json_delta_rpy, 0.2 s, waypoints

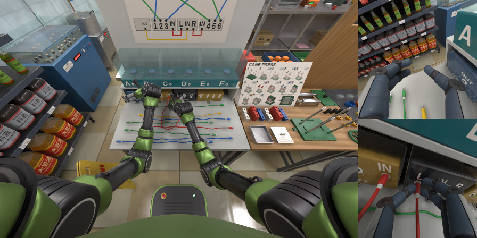R 726 10 879, 91 -12 -40, 5 -92 39, 8, tips 0 -11 146, 12 19 147, -12 10 145. L 648 322 966, 7 91 -41, 90 -23 -37, 26, tips 0 22 146, 12 -21 147, -12 -21 147. Base. Head 0 55. Camera 106 1 1503, 57 0 -82, 0 -100 0

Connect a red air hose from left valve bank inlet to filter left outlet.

{"right": {"position": {"x": 1.1, "y": -0.8, "z": 0.3}, "rotation": {"roll": -0.1, "pitch": -0.1, "yaw": -0.1}, "grip": 0.00, "thumb": {"thumb_x": 0.0, "thumb_y": 10.3, "thumb_z": -4.4}, "index": {"index_x": 0.0, "index_y": 0.1, "index_z": -0.1}, "middle": {"middle_x": 0.0, "middle_y": -14.3, "middle_z": -6.4}}, "left": {"position": {"x": -0.1, "y": 0.0, "z": 0.0}, "thumb": {"thumb_x": 0.0, "thumb_y": 0.2, "thumb_z": 0.1}, "index": {"index_x": 0.0, "index_y": 0.1, "index_z": -0.1}, "middle": {"middle_x": 0.0, "middle_y": -0.1, "middle_z": -0.1}}, "base": {"forward": -0.1, "left": 0.0, "turn_left": 0.0}}
